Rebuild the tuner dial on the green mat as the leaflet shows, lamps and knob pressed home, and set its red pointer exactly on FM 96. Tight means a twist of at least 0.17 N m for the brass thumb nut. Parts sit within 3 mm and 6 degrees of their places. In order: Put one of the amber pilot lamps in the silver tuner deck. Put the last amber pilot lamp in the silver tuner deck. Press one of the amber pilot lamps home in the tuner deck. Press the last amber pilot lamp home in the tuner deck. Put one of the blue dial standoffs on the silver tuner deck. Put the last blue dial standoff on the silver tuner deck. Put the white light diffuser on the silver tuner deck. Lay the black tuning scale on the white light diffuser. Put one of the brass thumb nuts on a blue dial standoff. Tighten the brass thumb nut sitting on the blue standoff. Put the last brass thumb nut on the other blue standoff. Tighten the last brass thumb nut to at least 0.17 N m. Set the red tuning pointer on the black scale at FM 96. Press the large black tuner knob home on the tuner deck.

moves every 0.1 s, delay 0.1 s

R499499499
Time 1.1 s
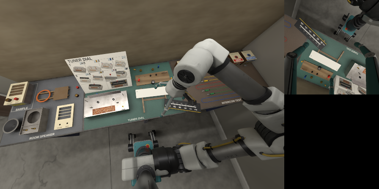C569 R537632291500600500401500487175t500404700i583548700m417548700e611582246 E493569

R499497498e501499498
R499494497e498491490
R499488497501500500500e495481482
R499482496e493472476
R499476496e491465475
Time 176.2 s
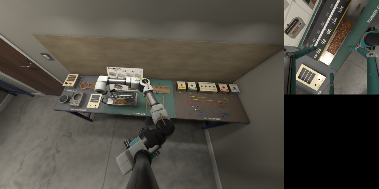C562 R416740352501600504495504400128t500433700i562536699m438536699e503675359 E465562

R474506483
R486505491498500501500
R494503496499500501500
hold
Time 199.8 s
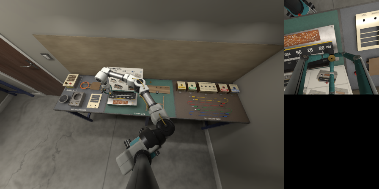C562 R411745380500600500437500578020t500484699i515508699m486509699e497670357 E465562

R500499498500572500500
R500498499500576500500
R500498499500578500500e498507498
R500498499500579500500
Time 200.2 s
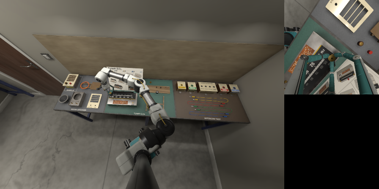C562 R411745380500600500511500599019t500485698i514507699m487508699e498671357 E465562

R500498499500579500500
R500498499500579500500
R500498499500579500500
R500498498501579500500
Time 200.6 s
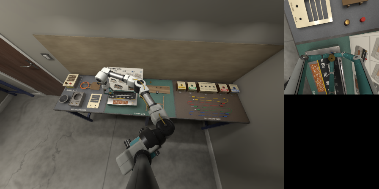C562 R411745380500600499583500556019t500485698i514507699m487508699e498673357 E465562

R500498498500579500500
R500498499500579499500
R500498499500579500500
R500498498500578499500
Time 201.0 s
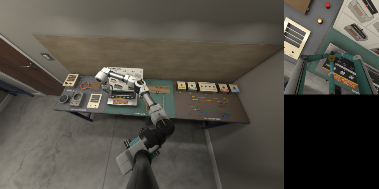C562 R411745380500600500597500474019t500485698i514507699m487508699e498674356 E465562

R501498498500578500500
R501498498500579500500
R501498498500579500500
R500498498500579499500i477489490m521485490
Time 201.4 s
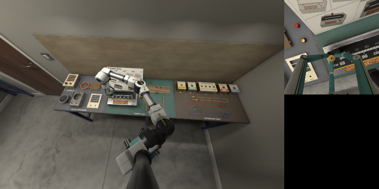C562 R411745380500600500544500410019t500485698i514507699m487508699e498675356 E465562

R500498498500579499500e496508496
R500498498500579499500
R500498498500579500500
R500498498500579500500
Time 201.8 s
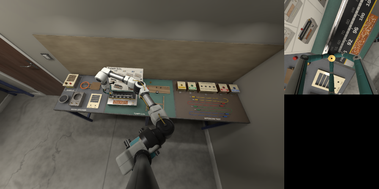C562 R411745380500600500460500408019t500485698i514508699m486508699e497677355 E465562

R500498498500578500500
R500498498500578500500
R500498498500579500500
R500498498500575500500
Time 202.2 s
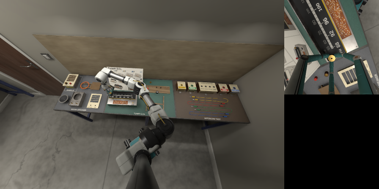C562 R411745380500600500405500469019t500485698i514508698m486508699e497679355 E465562

R500498498500555499500
R500498498500532499500
hold
hold
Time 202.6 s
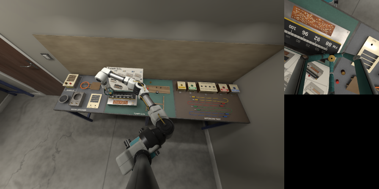C562 R411745380500600500401500517019t500485698i514508698m486508699e497680355 E465562

hold
hold
R500498498501492500500t500512496i484491493m517489493
R500498498500482500500t500504499i494497498m506496498
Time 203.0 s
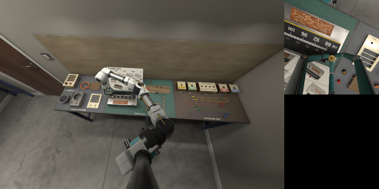C562 R411745380500600500402500517019t500485698i513508698m486508699e497680355 E465562

R500498499500461500500t500499500i501500500m500501500
R500498499500443500500t500499500i502500500m500501500
R500498499500429500500t500498500i502500500m499502500
R500499498500423500500
